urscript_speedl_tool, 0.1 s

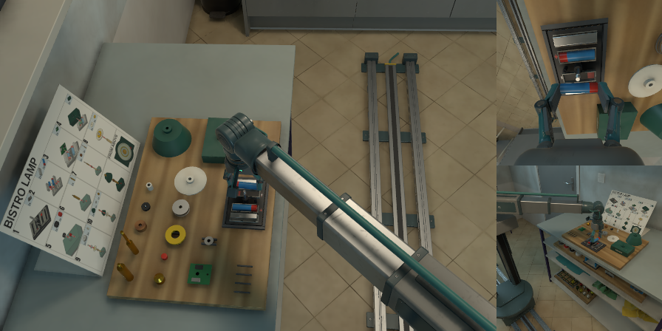R -101 1126 649, 0 100 0, -99 0 16, 64. Base. Camera 1218, -7 85 53, 100 8 0

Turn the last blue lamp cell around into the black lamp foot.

speedl(in_tool([-0.001, 0.001, 0.113, 0.00, 0.00, -0.28]), a=5)
rq_move(111)
set_base([0.000, 0.000, 0.00])
